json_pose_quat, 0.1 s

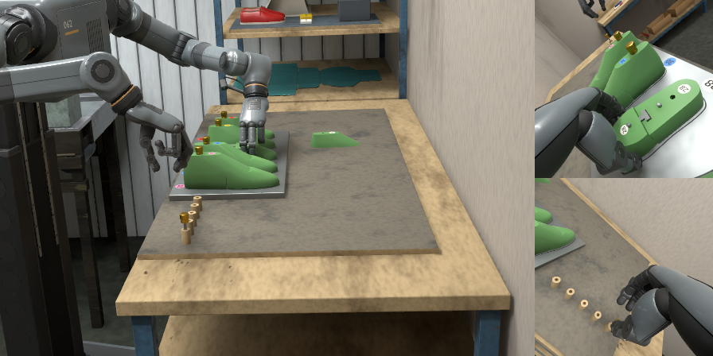R 472 -321 168, 0 0 -100, 94 35 0, 25, tips 16 26 124, 25 68 125, 6 68 124, -13 40 67. L 477 157 51, -1 0 -100, -25 97 1, 52, tips 17 -10 124, 27 -80 125, 6 -78 124, -14 -43 56. Base. Camera 1127 -1660 634, -30 90 -32, 95 30 -4
{"right": {"position": [0.472, -0.321, 0.168], "rotation": [0.001, 0.569, 0.822, 0.001], "gripper": 0.025, "thumb": [0.016, 0.026, 0.124], "index": [0.025, 0.068, 0.125], "middle": [0.006, 0.068, 0.124], "ring": [-0.013, 0.040, 0.067]}, "left": {"position": [0.477, 0.157, 0.051], "rotation": [0.006, 0.128, -0.992, -0.002], "gripper": 0.052, "thumb": [0.017, -0.010, 0.124], "index": [0.027, -0.080, 0.125], "middle": [0.006, -0.078, 0.124], "ring": [-0.014, -0.043, 0.056]}, "base": [0.000, 0.000, 0.000]}

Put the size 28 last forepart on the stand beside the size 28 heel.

{"right": {"position": [0.472, -0.322, 0.168], "gripper": 0.026, "thumb": [0.016, 0.025, 0.123], "index": [0.026, 0.068, 0.125], "middle": [0.006, 0.069, 0.124], "ring": [-0.013, 0.040, 0.066]}, "left": {"position": [0.477, 0.157, 0.046], "gripper": 0.038, "thumb": [0.020, -0.030, 0.122], "index": [0.026, -0.069, 0.123], "middle": [0.006, -0.069, 0.122], "ring": [-0.013, -0.043, 0.056]}}
